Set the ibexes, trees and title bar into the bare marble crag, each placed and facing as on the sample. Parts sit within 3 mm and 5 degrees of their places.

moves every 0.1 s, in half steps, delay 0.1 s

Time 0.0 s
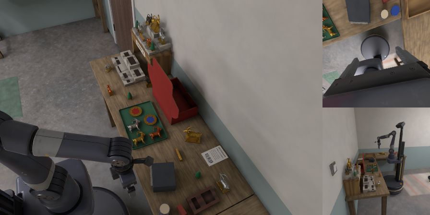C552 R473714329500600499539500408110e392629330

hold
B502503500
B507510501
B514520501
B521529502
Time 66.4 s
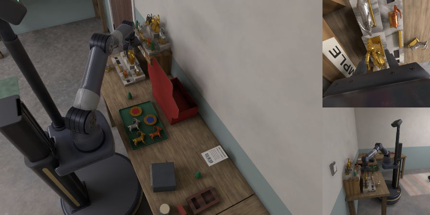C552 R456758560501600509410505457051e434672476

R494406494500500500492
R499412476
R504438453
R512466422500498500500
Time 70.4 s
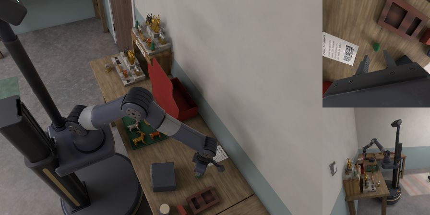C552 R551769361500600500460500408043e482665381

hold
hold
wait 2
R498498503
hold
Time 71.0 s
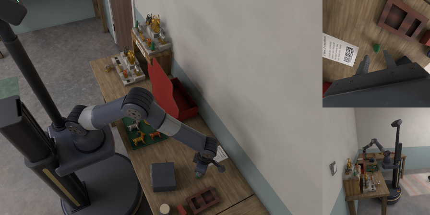C552 R551769362500600500460500408043e482664381

hold
hold
R497518501
R500538500500498500500
R500554500
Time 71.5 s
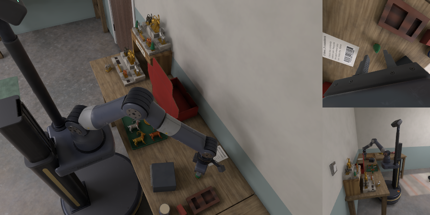C552 R551772362500600500460500408043e484666381

R500562500
R497556501
R498538499
R498518499
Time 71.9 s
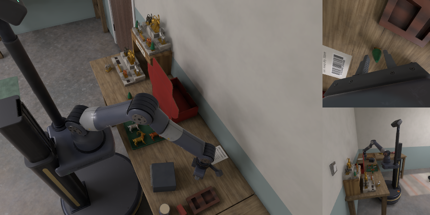C552 R551784362500600500461500408043e487672380

R500504500
hold
R497498501500500500460
R497498501500500500460
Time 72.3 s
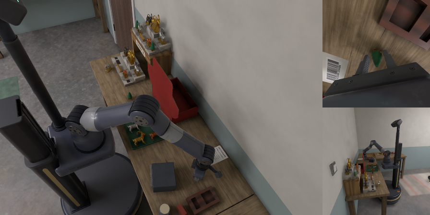C552 R551786362500600500461500408043e488673380

R497498501500500500460
hold
hold
hold
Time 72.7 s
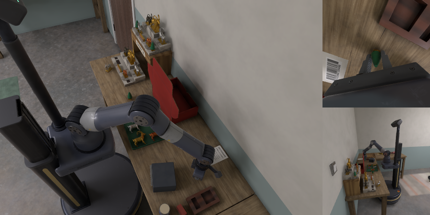C552 R551786362500600500461500408029e488673380

R489482510
R473464523
R451454547
R431458567
R420462580499502502500
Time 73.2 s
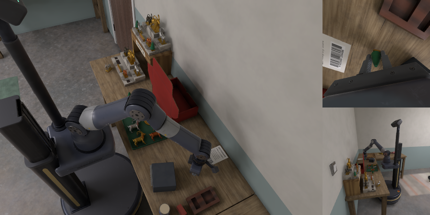C552 R546780367500600500461500408029e483665383

R415466583501504503500
R414468590502504504500
R418472590502504504500
R421476594501504506500
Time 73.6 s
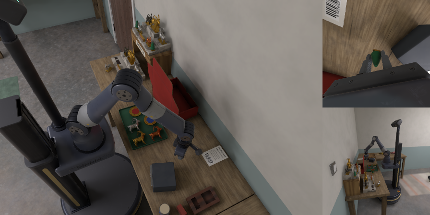C552 R526771388499600500458500409029e468648396

R421476597501504506500
R423478598502504504500
R423480601502504504500
R429484599501504506500
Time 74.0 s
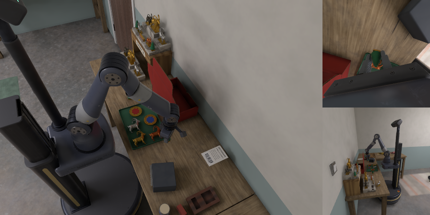C552 R509767409496600501456499410029e457641406

R431486603501504506500
R432488606502504504500
R432488609504506505500
R435490608504506505500
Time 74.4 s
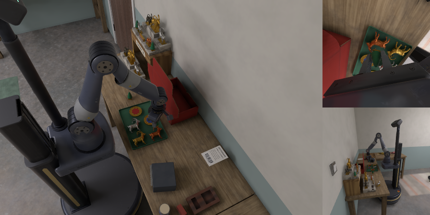C552 R494764432493600501453498412029e448637415

R439494606502504504500
R439496610502504504500
R442498612504504505500
R444500614503504507500
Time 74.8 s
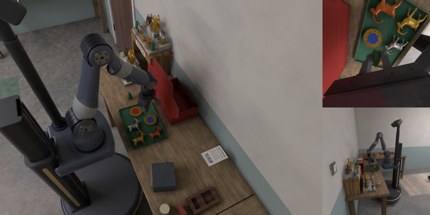C552 R480763455491600502450497414029e443637424

R446502613501504506500
R447506616502506504500
R450508615502504504500
R450510618504504505500
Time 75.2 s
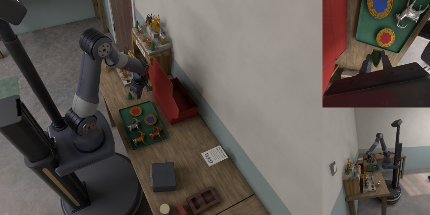C552 R469764479488599503447496415029e440641437

R453514617504504505500
R456518617502504504500
R457522615502504504500
R461530608
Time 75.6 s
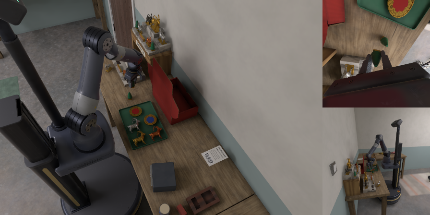C552 R458768504485599504445495417029e439649452

R466536602503502502500
R477538573
R487534542
R496522517
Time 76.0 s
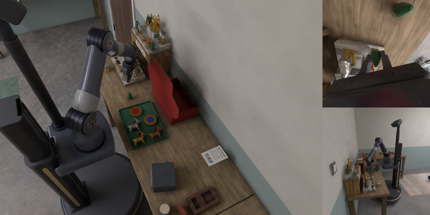C552 R452776523484599505444496417029e438658463

R500506504
hold
hold
hold
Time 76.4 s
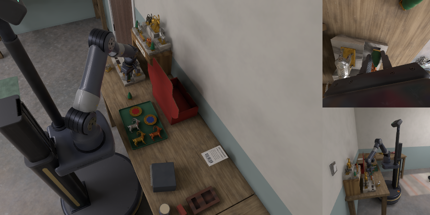C552 R451777524484599506444496417029e438659464

hold
R502498497
hold
hold
R499498497
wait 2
R497500498
R493500496
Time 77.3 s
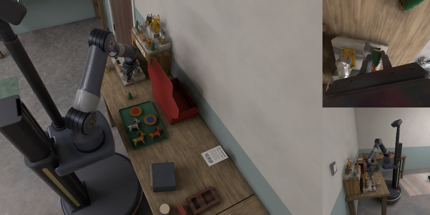C552 R452777524484599506444496417029e438659464

R496500495
R498500496
R499502497
R499502497
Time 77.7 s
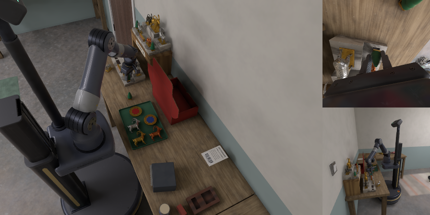C552 R451778524484599506444496417029e438659464

R501504498
R501506498
R502506497
R503504495498500499500
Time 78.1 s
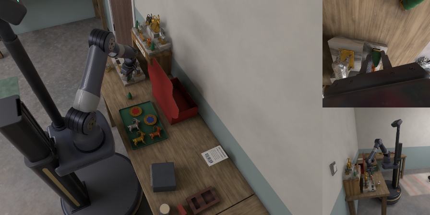C552 R451780524484599506444496417029e438660465

R502504497497500491500
R498504499495500482500
R496506500492500478500
R496506500493500481500
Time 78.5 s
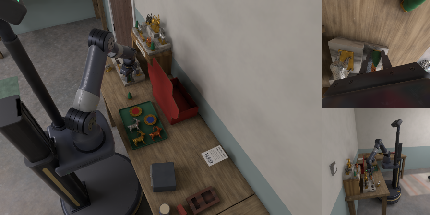C552 R451781523493600503443498418029e435661467

R498502499496500488500
hold
hold
R501500498502500501515
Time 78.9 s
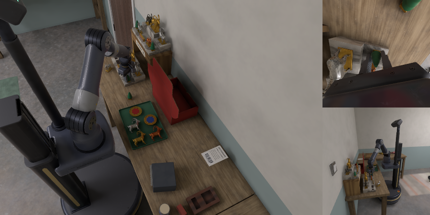C552 R451781524500600500444500417029e433661467

hold
hold
hold
R499496497
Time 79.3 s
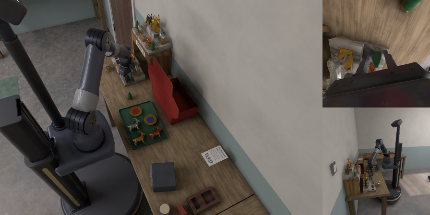C552 R451782524500600501444501417044e434661467

R499478497
R499454497
R499434497
R500426493498500499500
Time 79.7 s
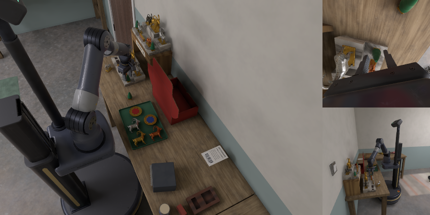C552 R451773524500600501444501417044e432656463

R501436472497500498500
R503454447494498494500
R508484417490496486500
R514508397487494480500
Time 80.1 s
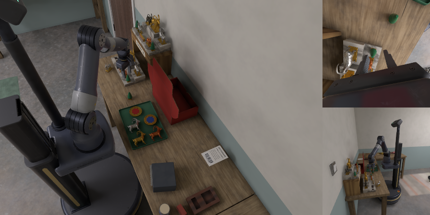C552 R452763516504600498444500417044e430650457

R517520397487492480500
R517518407487492480500
R514512426491496485500
R509506449495498492500
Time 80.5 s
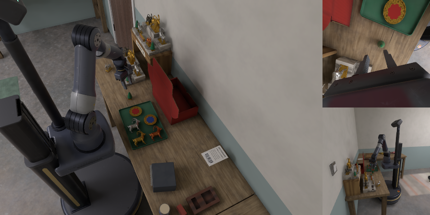C552 R455767495519598489449500414044e428644450

R506502473
R502500489498500499500
hold
hold
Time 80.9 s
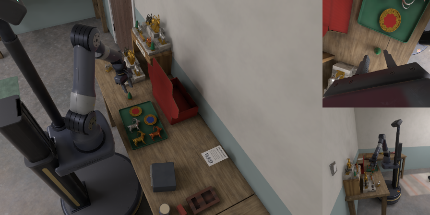C552 R456768490521597488449500414044e428643448

R501518498
R501538498
R503558499500498500500
R500566500
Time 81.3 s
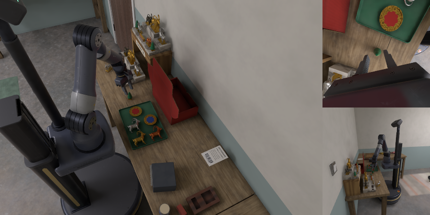C552 R456775490521597488450500413044e430647453

R501558498
R501538498
R499518497
R498504499
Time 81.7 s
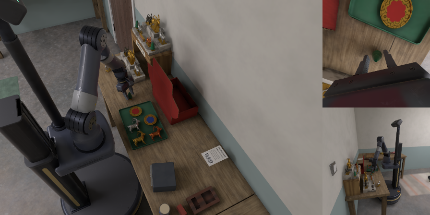C552 R456785490521597488450500413044e432652459

hold
R501498498500500500460
R501498498500500500460
R501498498500500500460
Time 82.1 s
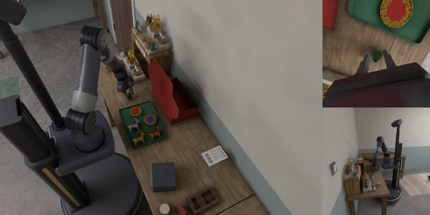C552 R456785490521597488450500413033e432652459

R499500497500500500467
hold
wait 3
R488490507
R476480518500496500500
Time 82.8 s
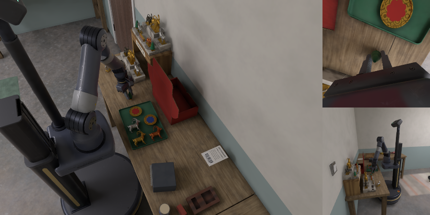C552 R456785490521597487450499413029e431652459

R461476539500484500500
R445476555499470502500
R444478564498456503500
R451478568498448503500
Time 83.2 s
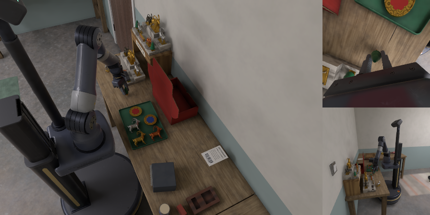C552 R446780500522597490465499406029e423651460

R457478570496446502500
R463476572496444502500
R470476573496444502500
R474476578494442501500
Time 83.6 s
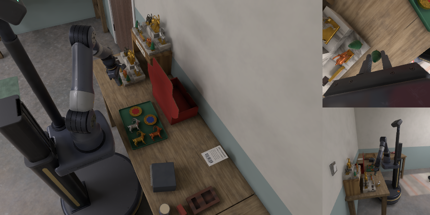C552 R438776514523597496501496400029e419653462

R478478579496444500500
R480480580497444501500
R482480579497444501500
R486482581497444498500
